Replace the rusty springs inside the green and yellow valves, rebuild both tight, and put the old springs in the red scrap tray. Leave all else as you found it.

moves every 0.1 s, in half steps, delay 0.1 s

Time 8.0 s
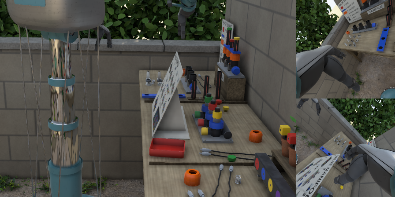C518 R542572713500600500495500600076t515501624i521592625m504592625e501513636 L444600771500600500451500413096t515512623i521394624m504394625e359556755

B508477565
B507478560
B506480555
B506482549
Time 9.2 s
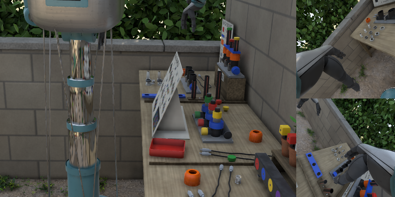C518 R553572765500600500458500591076t515501624i521592625m504592625e544513677 L441600781500600500488500401096t515512623i521394624m504394625e367556735

B475490500
B464486500
B455483500
B449481500
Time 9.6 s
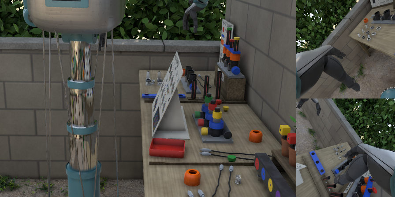C518 R555572755500600499458501591076t515501624i521592625m504592625e547513667 L443600771500600500488500401096t515512623i521394624m504394625e370556724

B445479500
B442477500
B441477500
B442478500
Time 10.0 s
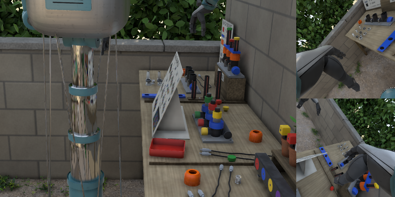C518 R561572729500600500458500591076t515501624i521592625m504592625e553513641 L450600746500600500488500401096t515512623i521394624m504394625e376556699

B446479500
B451481500
B458485499
B467488499
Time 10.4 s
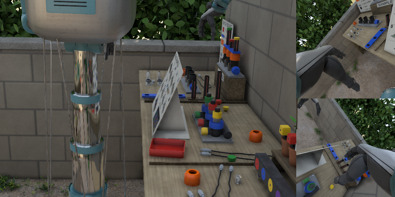C518 R568572702500600500458500591076t515501624i521592625m504592625e559513615 L456600719500600500488500401096t515512623i521394624m504394625e383556673

B477491500
B488495500
hold
hold
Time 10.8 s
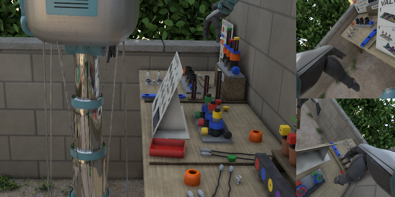C518 R571572690500600500458500591076t515501624i521592625m504592625e562513604 L459600707500600500488500401096t515512623i521394624m504394625e386556662

hold
hold
hold
hold
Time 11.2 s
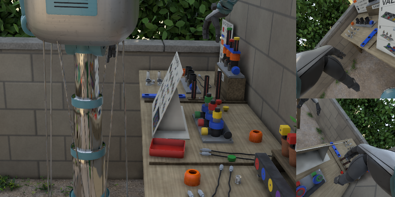C518 R571572692500600500458500591076t515501624i521592625m504592625e562513604 L459600709500600500488500401096t515512623i521394624m504394625e386556662

hold
hold
R500502500 L500502500
R499510498e494522500 L499510498e500510500
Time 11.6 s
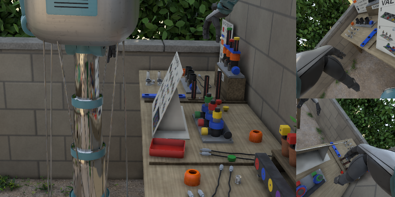C518 R571572691500600500458500591076t515501624i521592625m504592625e562513604 L459600708500600500488500401096t515512623i521394624m504394625e386556662

R500522500e488544501 L500522500e500522500
R500534500e488556501 L500534500e500534500
R501542502e490558503 L500542500e500540500
R500552500e488562503 L500552500e500542500
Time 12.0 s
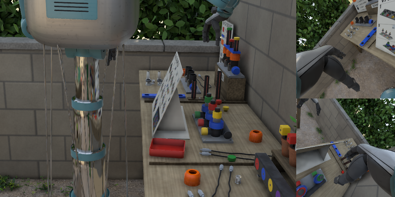C518 R571575691500600500458500591076t515501624i521592625m504592625e560520604 L459603708500600500488500401096t515512623i521394624m504394625e386560662

R502548499e490556503 L500548500e500542500
R500542500e494552502 L500542500e500542500
R500540500e496548501 L500540500e500542500
R500542500e496548501 L500542500e500542500
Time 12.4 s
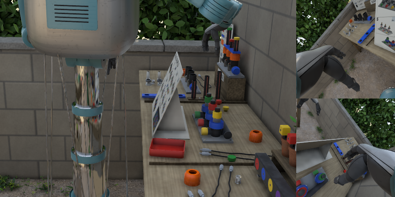C518 R571587691500600500458500591076t515501624i521592625m504592625e558533605 L459615708500600500488500401096t515512623i521394624m504394625e385569662

R500542500e494550502 L500542500e500542500
R500542500e494550502 L500542500e500542500
R500542500e496548501 L500542500e500542500
R500542500e496548501 L500542500e500542500
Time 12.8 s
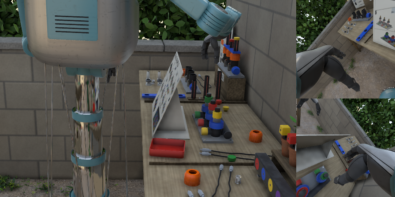C518 R571596691500600500458500591076t515501624i521592625m504592625e557543605 L459624708500600500488500401096t515512623i521394624m504394625e385578662

R500542500e497548503 L500540500e500542500
R500540500e496546501 L500538500e501542502
R500540500e496546501 L500540500e501542502
R500540500e497548503 L501542502e500542500
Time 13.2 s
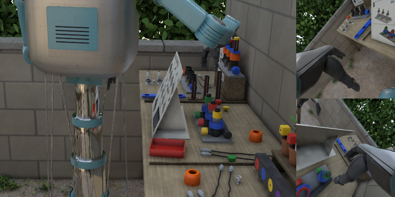C518 R571604691500600500458500591076t515501624i521592625m504592625e557553605 L459632708500600500488500401096t515512623i521394624m504394625e385587662

R500540500e495548503 L501542502e500542500
R500538500e497548503 L500538500e500542500
R500532500e498544501 L500530500e501542502
R500520500e498534501 L500520500e501532502
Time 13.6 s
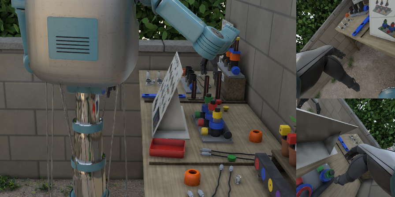C518 R571614691500600500458500591076t515501624i521592625m504592625e556564606 L459642708500600500488500401096t515512623i521394624m504394625e385597662

Re496518501
hold
hold
hold
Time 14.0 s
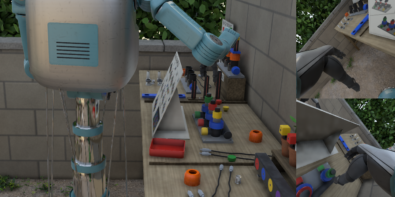C518 R571616691500600500458500591076t515501624i521592625m504592625e555568606 L459644708500600500488500401096t515512623i521394624m504394625e385601662

hold
hold
Re517474493
Re532448489
Re535438491
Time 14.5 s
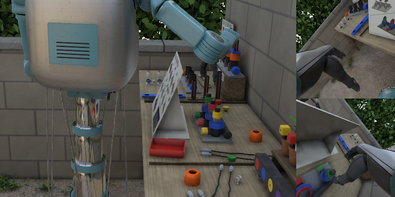C518 R571616691500600500458500591076t515501624i521592625m504592625e556566605 L459644708500600500488500401096t515512623i521394624m504394625e385601662

Re532440495
Re531440500
Re528442503
Re520456505
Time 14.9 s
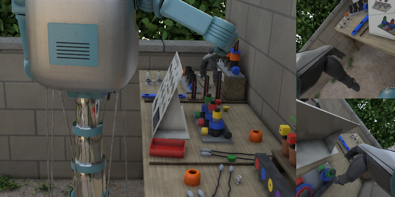C518 R571616691500600500458500591076t515501624i521592625m504592625e564553604 L459644708500600500488500401096t515512623i521394624m504394625e386601662

hold
hold
R504516499500498500500e495518503
R508536498500494500500e489536507
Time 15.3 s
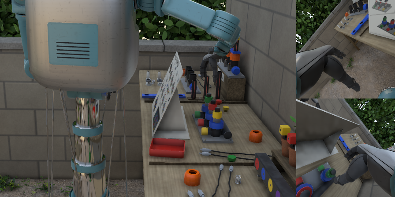C518 R571616691500600500458500591076t515501624i521592625m504592625e566548605 L459644708500600500488500401096t515512623i521394624m504394625e385601662

R510564497500492500500e483558513
R510586497500492500500e483560521
R504596499500494500500
R500596500t500503500i500497500m500497500
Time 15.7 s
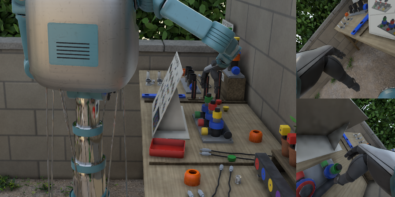C518 R573629691500600500454500589076t515501624i521592625m504592625e563558608 L459644708500600500488500401096t515512623i521394624m504394625e385601662

R500582500t500510501i500493501
R499562498t500502500i500498500m500498500
R500544500t500501500
R500534500t500497500i500502500
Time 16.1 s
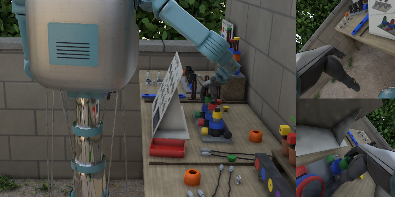C518 R573648690500600500453500588068t515506625i521588625m504590625e560567613 L459644708500600500488500401096t515512623i521394624m504394625e385601662

R500518500t500499500
hold
hold
Rt500501500i500498500m500497500
R502500499t500507500i500492500m500492500
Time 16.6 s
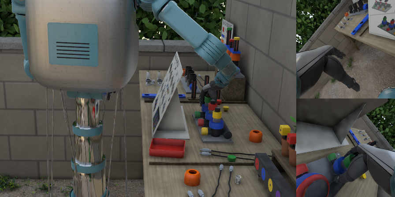C518 R573651691500600500453500588070t515504625i521589626m504590625e558570615 L459644708500600500488500401096t515512623i521394624m504394625e385601662

Rt500510500i500489500m500488500
Rt500510500i500490500m500494500
Rt500503500i500501500m500495500
Rt500499500i500500499m500499500
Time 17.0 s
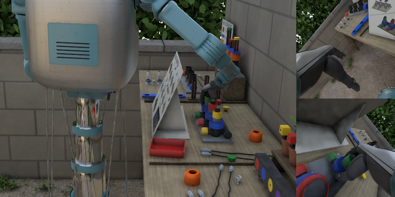C518 R573651691500600500453500588055t515512625i521583626m504581626e558570615 L459644708500600500488500401096t515512623i521394624m504394625e385601662

Rt501516498i499488499m500493499
Rt503535492i499476496m500487497
R500500500500496500500t504546484i499468492m500482495
R500500500500480500500
R500500500500462500500t505545484i499467492m501481495
R500500500500448500500t504541487i499470493m501482496
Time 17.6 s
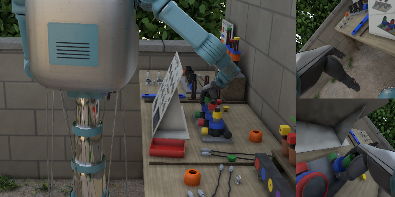C518 R573651691500600500448500585050t515515624i521581625m503580625e559570616 L459644708500600500488500401096t515512623i521394624m504394625e386601662

R499500498500444500500t503534491i499474495m501485497
R499500498500462500500t502527494i500480497m501488498
Rt501519496i500485498m501491498
Rt500512498i500489499m501493498
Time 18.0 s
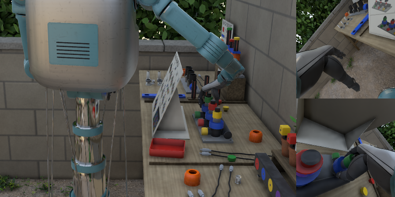C518 R573651691500600500422500562050t515515625i521581625m503579626e561571625 L459644709500600500488500401096t515512623i521394624m504394625e385601662

Rt500509499i500491500m501494499
R501500498500492500500t500506499i500494499m500496499
R501500498500454500500t500503500i500498500m500498500
R501502498498412499500i500499500
